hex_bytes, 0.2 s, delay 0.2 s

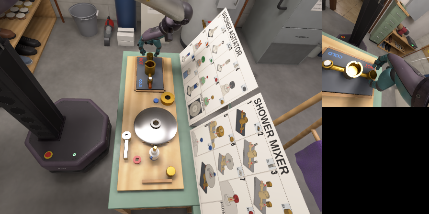R 1 589 664, 1 100 1, -98 1 22, 40, tips 15 20 124, 24 74 125, 7 74 125, -10 40 66, -21 39 59. Base. Camera 668, 7 84 53, 100 -9 0

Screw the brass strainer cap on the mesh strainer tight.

7FF8097FE8137F966295C800800800800800800800800800800800800800800800800800800
